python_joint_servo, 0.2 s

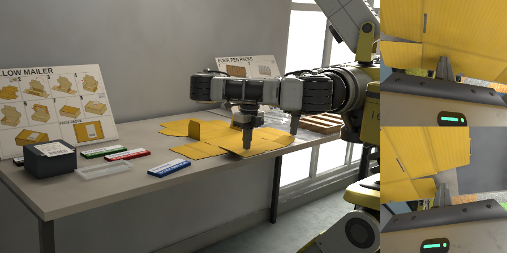R joints 94 54 -103 116 -89 75 61, 392 -187 33, 0 10 -99, 1 -99 -10, 0. L joints 87 31 -96 109 -95 84 80, 391 80 24, 1 0 -100, 1 -100 0, 0. Torso joints 306. Base. Camera -579 1168 474, 74 -63 -26, -64 -77 4
right.servo_j([1.648, 0.935, -1.799, 2.019, -1.547, 1.312, 1.060])
right.gripper.move(0.000)
left.servo_j([1.523, 0.534, -1.675, 1.909, -1.659, 1.464, 1.392])
left.gripper.move(0.000)
torso.move(0.306)
base.move(0.000, 0.000, 0.000)

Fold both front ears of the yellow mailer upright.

right.servo_j([1.585, 1.010, -1.772, 2.004, -1.499, 1.200, 0.949])
left.servo_j([1.499, 0.528, -1.691, 1.897, -1.688, 1.443, 1.390])
